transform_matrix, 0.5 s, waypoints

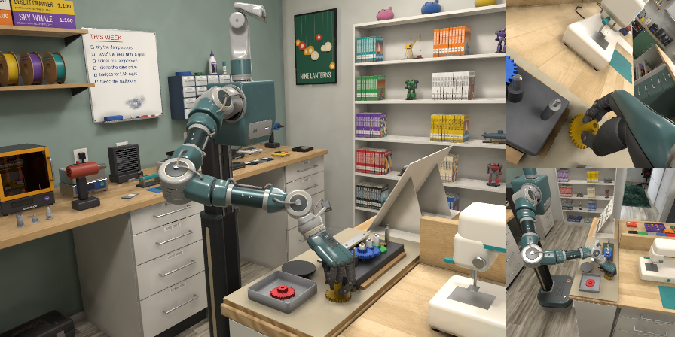R 557 -307 44, -1 0 -100, 100 -9 -1, 11, tips 15 35 123, 24 60 125, 7 61 125, -10 40 58, -21 40 53. Base. Camera 990 -1192 550, -59 78 -20, 80 60 -5
matrix: 0.086 0.996 -0.013 0.557 0.996 -0.086 -0.002 -0.307 -0.003 -0.013 -1.000 0.044; gripper: 0.011; thumb: 0.015 0.035 0.123; index: 0.024 0.060 0.125; middle: 0.007 0.061 0.125; ring: -0.010 0.040 0.058; little: -0.021 0.040 0.053
base: 0.000 0.000 0.000

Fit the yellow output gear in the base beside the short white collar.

matrix: 0.086 0.996 -0.012 0.554 0.996 -0.086 -0.002 -0.277 -0.003 -0.012 -1.000 0.127; gripper: 0.000; thumb: 0.016 0.043 0.121; index: 0.023 0.057 0.124; middle: 0.006 0.056 0.123; ring: -0.010 0.042 0.057; little: -0.021 0.042 0.051
